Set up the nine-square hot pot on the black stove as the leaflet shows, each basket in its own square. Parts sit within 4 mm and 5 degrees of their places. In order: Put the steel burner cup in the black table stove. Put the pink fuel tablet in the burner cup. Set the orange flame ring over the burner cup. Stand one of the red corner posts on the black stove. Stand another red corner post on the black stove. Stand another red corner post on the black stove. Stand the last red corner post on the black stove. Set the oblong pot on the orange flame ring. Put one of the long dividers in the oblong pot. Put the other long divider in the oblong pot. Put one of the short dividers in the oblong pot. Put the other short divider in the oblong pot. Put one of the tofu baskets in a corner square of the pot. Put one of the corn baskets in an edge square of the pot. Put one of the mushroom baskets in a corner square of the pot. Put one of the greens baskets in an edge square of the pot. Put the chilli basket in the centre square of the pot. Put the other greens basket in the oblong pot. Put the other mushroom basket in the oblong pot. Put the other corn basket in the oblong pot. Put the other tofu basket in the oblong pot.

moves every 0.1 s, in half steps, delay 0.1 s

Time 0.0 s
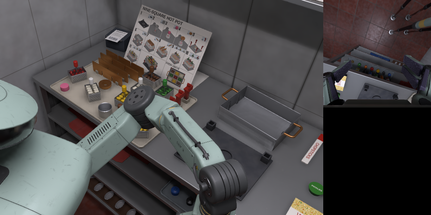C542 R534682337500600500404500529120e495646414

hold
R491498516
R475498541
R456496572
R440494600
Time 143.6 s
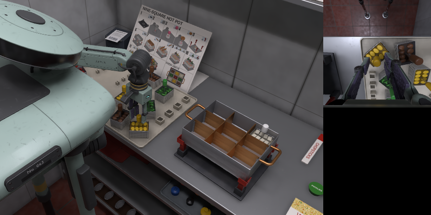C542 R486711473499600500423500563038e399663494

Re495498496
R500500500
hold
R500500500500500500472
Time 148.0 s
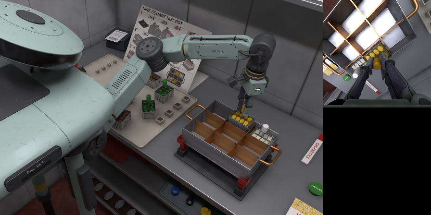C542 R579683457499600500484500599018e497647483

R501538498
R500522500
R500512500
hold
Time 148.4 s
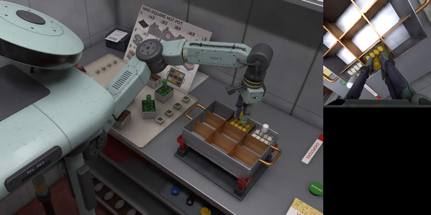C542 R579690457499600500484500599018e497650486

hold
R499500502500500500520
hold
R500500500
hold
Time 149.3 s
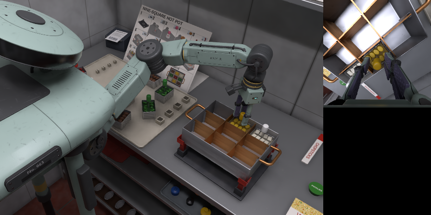C542 R579690457499600500484500599038e497650486

R485438516
R462438544e459470512
R440460577498502499500e431480536
R424492596e415500554
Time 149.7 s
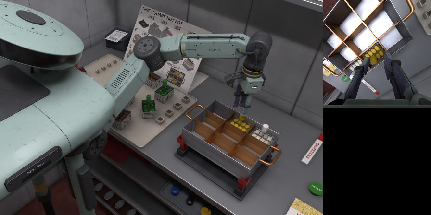C542 R576680461499600500484500599038e493646486

R416514607500502500500e405514561
R413520607e402518554
R412520609e404522546
R414520606499502502500e408522536
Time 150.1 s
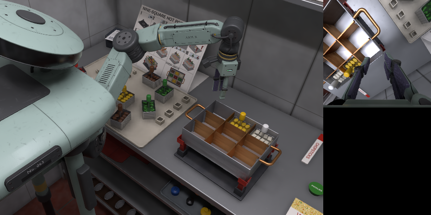C542 R558680482501600500485500599038e473647497

R413520607e412524532
R415518604502502501500e418522524
R414520606502504501500e420524518
R412520609e425524514
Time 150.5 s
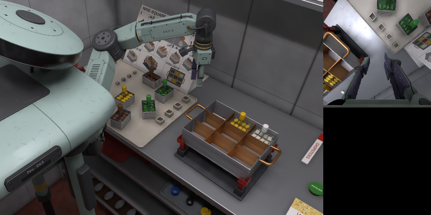C542 R540684504500600500486501599038e454653504

R414520608e428522509
R413520610e435516504
R415520604502502501500e438496493
R414520606e444494491
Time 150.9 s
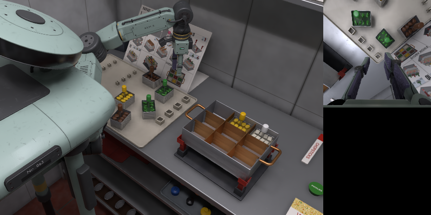C542 R521688527500600499488501599038e438657505

R414516606502502501500e456504495
R416518602500502500500e470514500
R431522586e479516502
R453526560e486516502
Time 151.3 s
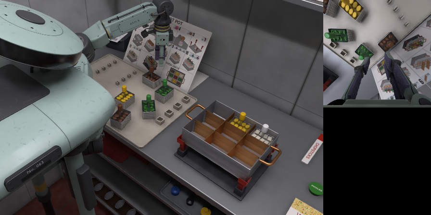C542 R503692549500600499490501599038e429658504

R477522530
R492512511502502501500
hold
hold
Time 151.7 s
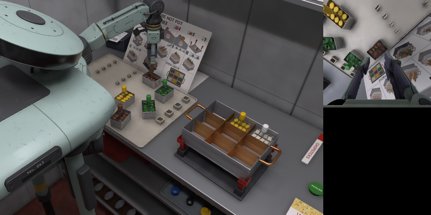C542 R496697557500600499490501600038e427661505

hold
hold
R500520497
R500542497
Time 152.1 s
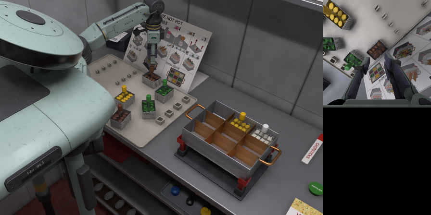C542 R496697557500600500490500600038e427661505

R498556499
R500558500
R500552500e484524501
R500542500e490514500
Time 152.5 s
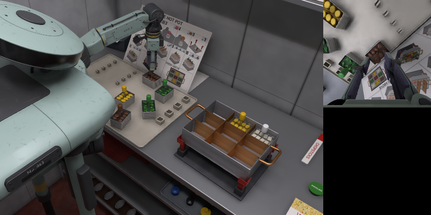C542 R495707557500600500490500600038e424667506

R498522499
R500508500
hold
hold
R500500500502500501472
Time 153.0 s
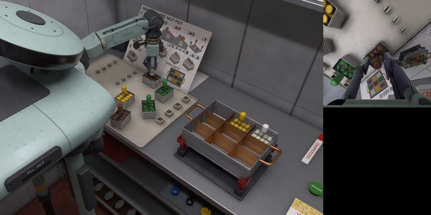C542 R495712557500600500490500600038e423669506

hold
hold
hold
hold
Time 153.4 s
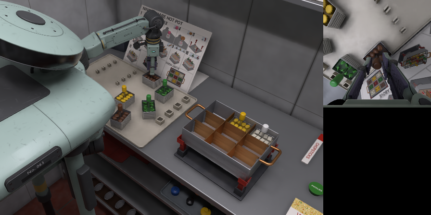C542 R495712557499600500490500600024e423668506

hold
hold
hold
R500496500
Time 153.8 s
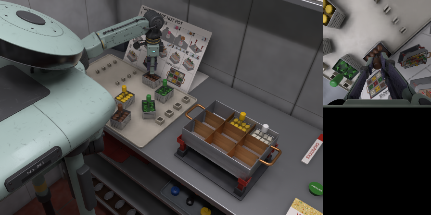C542 R495712557499600500490499600018e423668506

R500470500
R501434498
R507396490e517450490
R516376475e525436486
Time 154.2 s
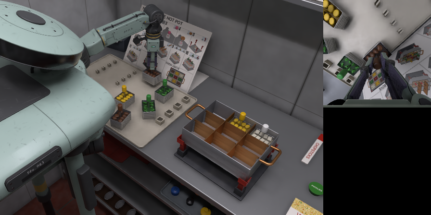C542 R495704556500600500490500600018e424666505

R538384446e531436485
R557414420500500500500e530452487
R570444400e529466491
R578464388e530474493
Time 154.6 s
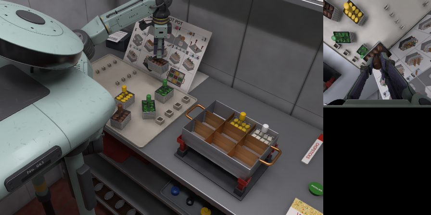C542 R505682544500600501490499600018e430653503

R582474384e539474494
R583474382e548472493
R579474384e554472491
R580474382e562472487
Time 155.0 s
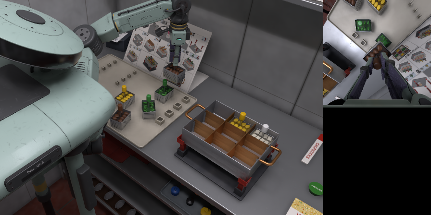C542 R522676520499600501490499600018e438647501

R579476387e569472484
R583474382e577472480
R583476385e581472475
R584476388e592488476
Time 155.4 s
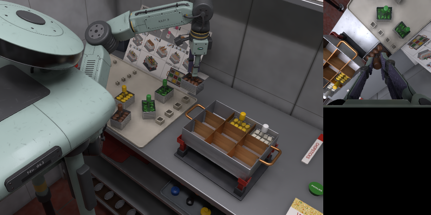C542 R539671495499600501490499600018e452641498

R588484396e604504478
R590494405e603504469
R573508429e576500472
R547516457
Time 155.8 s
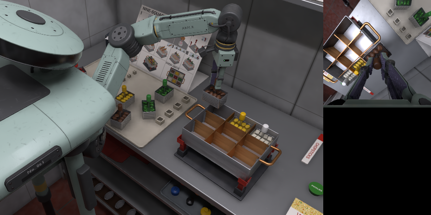C542 R558668474499600500490500600018e473640492

R519512484
hold
hold
hold
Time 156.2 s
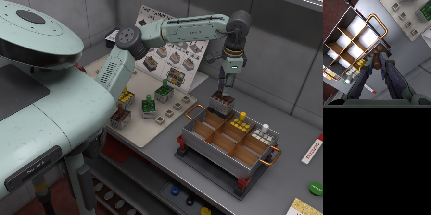C542 R562670471500600501490499600018e480640490

R502510504
R504520505500502500500
R502528504
R500532503
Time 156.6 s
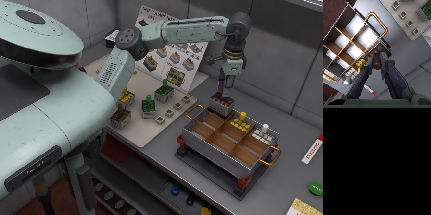C542 R562673471500600500491500600018e480641491

R500540500
R500550500e493518512
R500554500e492518514
R500552500e495520514
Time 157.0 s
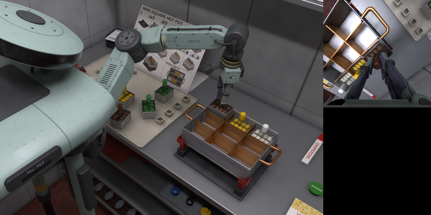C542 R562683471500600501491499600018e479645494

R500538500e497516510
R498524499e498512506
R500510500e499504502
hold
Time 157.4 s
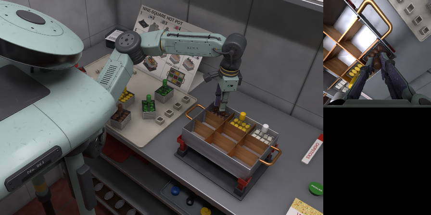C542 R562690471500600501491499600018e478649496

hold
hold
R500500500500500500520
hold
hold
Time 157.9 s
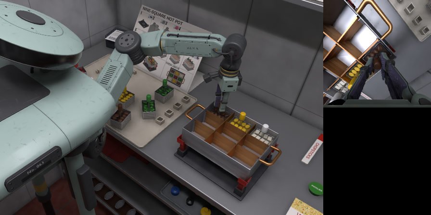C542 R562690471500600501491499600020e478649496

hold
hold
hold
R500486500
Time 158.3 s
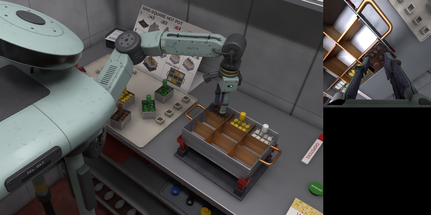C542 R562690472500600501491499600038e478649496

R500462500
R485442506
R458438519e463472500
R429462535e431482516
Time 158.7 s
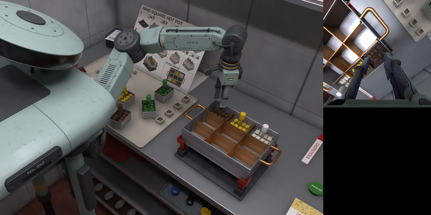C542 R560682472500600501491499600038e477646495

R405496547e405502531
R392524554e390520538
R388532556e383528533
R389530555e387532525
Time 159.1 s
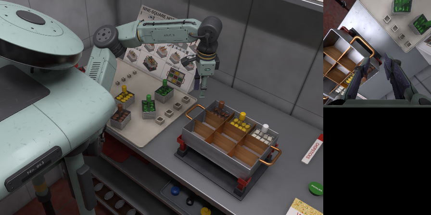C542 R540682482501600501491499600038e458646500

R389530555499498502500e387538518
R388532556e384538508
R391532556e388534496
R391532553e382512477
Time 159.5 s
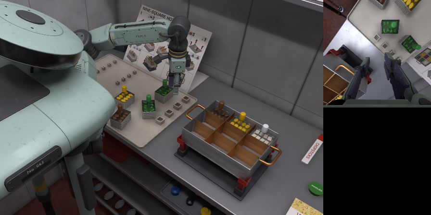C542 R516688493501600501490500600038e434653503

R393530553e387512471
R409530545e409520475
R444530528
R473526513
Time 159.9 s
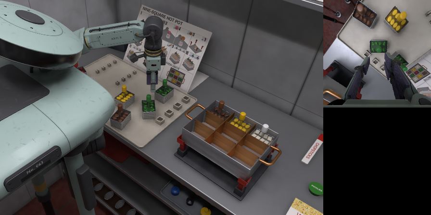C542 R496694503501600500490500600038e411658498

hold
R499502502
hold
hold
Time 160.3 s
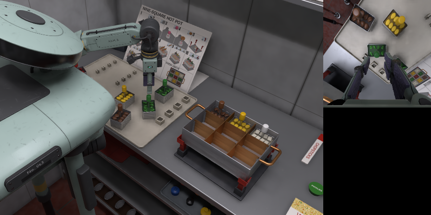C542 R494696504500600500490500600038e407660498

R500520497e493490492
R498542496e487484488
R498554499e488498493
R499558502e492516501
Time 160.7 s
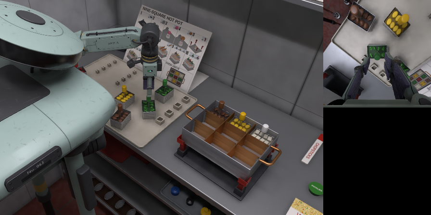C542 R494702503500600500490500600038e406658496

R500552500
R500540500500500500500
R498524499
hold
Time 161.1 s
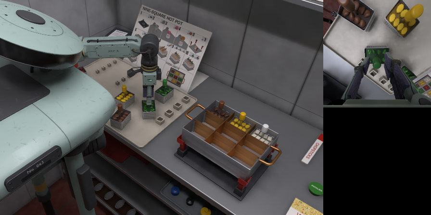C542 R494712504499600500490500600038e405662497

hold
hold
R502500501500500500472
hold
R500500500
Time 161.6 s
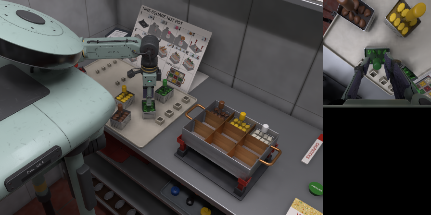C542 R494713504500600500490500600037e405663497

hold
hold
hold
hold
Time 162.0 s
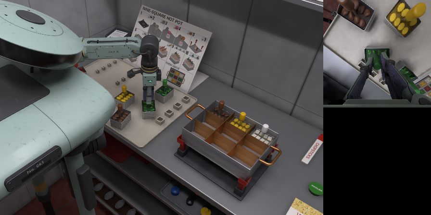C542 R494713504500600500490500600019e405663497

hold
R500484500
R501456498
R510420493500494500500e518456493
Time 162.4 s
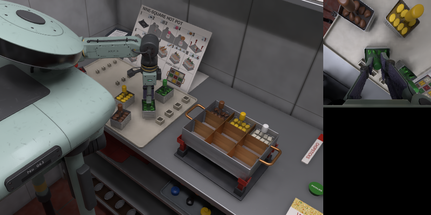C542 R494710504500600500490500600018e405663497

R523392482500484500500e530434490
R542386467500472500500e548420489
R565396449500460500500e571426495
R582414436500450500500e590448507
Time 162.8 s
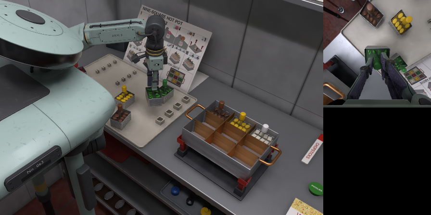C542 R500689499500600500475500597018e411650495

R590424430500444500500e603466512
R593430425498444499500e615476513
R596440422498450499500e621484508
R599452417500458500500e624482497
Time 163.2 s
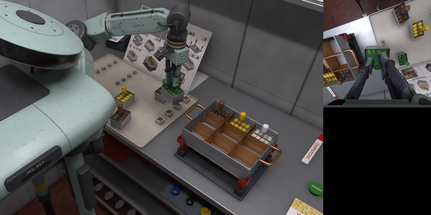C542 R522671482499600500437500578018e439640498

R602464414501468498500e628486488
R604476410501480498500e626488479
R605488409500490497500e629502474
R605496409
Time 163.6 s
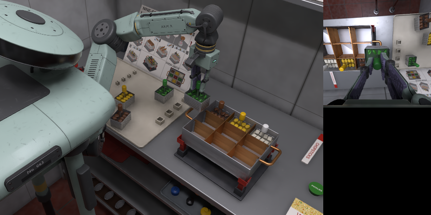C542 R541666466499600500425499567018e459638495

R604502410
R602500409e621510445
R602500409
R603504412
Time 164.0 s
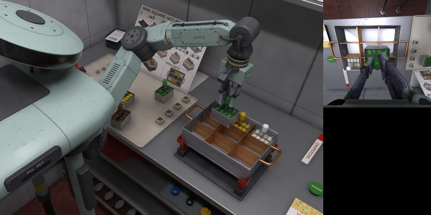C542 R566665445499600500425499566018e492639482

R604504410
R582512426
R551528455e541510458
R525532483
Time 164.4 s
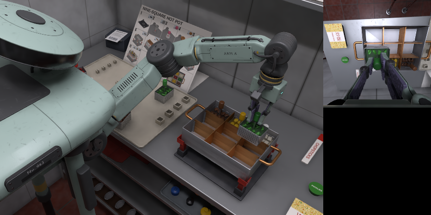C542 R582667430499600500425499566018e507641468

hold
R502504501500500500500
hold
hold
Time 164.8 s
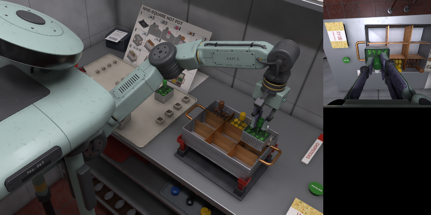C542 R584670429500600500425500566018e509642467

R502510504500498500500
R505520504500496500500
R505528504
R502530501
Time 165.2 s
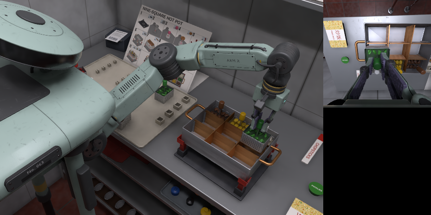C542 R585673429500600500424500565018e509643467

R499540502
R499552502e498518519
R502556501e498520519
R500552500e501520516
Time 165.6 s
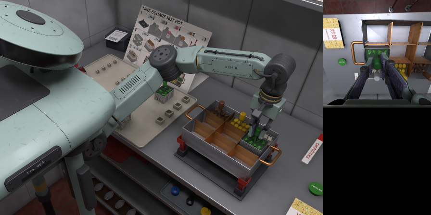C542 R585683429500600500424500565018e509646471

R500540500e500518513
R500524500e500510507
R500510500
hold
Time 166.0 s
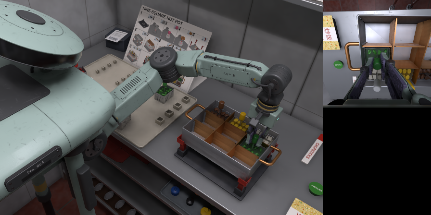C542 R585690429500600500424500565018e509650473

R500500500
hold
R500502500500500500520
hold
hold
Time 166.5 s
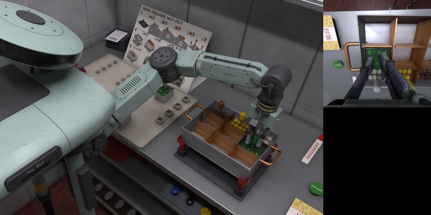C542 R585691429500600500424500565022e509650474

hold
hold
hold
R500494500
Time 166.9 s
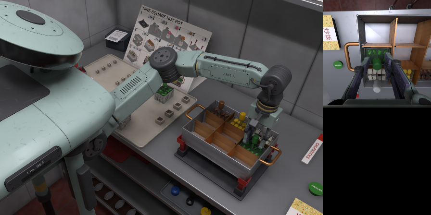C542 R585691429500600500424500565038e509650474

R500468500
R495442504
R468434523
R436444549e442468541
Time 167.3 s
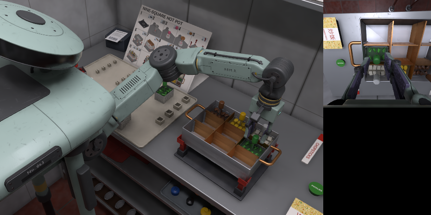C542 R584683430500600500424500565038e509648472

R407472571e413476570
R392496582
R387510588
R386514590e386516577
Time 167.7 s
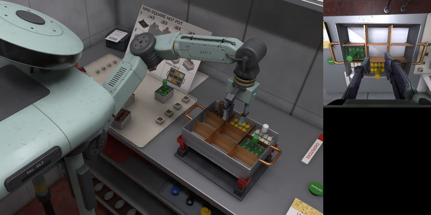C542 R564678444501600500424500565038e493644485

R386514587e381518566
R384512586e378524557
R387512585e380530548
R386514587500498503500e377536538
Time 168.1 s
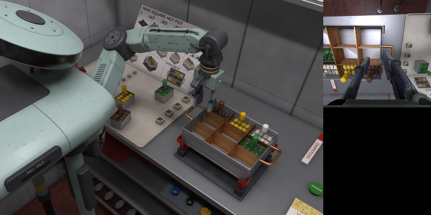C542 R540680462501600500424501565038e467648499

R388512586e367516518
R384514588e356512505
R386512587e357500488
R386514587e361502476
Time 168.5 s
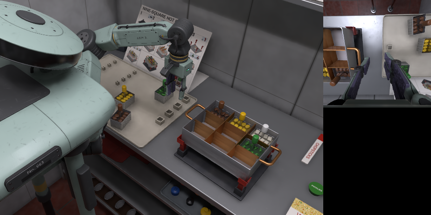C542 R517683480501600500423500564038e439653504

R386512587e364498461
R387512585e374496451
R386512587e385500447
R387512585e399504445
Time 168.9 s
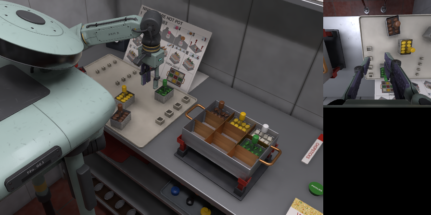C542 R493685498501600500423500564038e410653496

R386512587e410506443
R390512585e426498442
R387512588e436498445
R387512588502498501500e449510457
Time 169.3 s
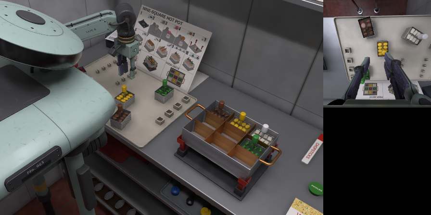C542 R469688515500600500423500564038e391654484

R386512587e457512463
R386512587e467498463
R390512585e478500476
R387512588e486510489
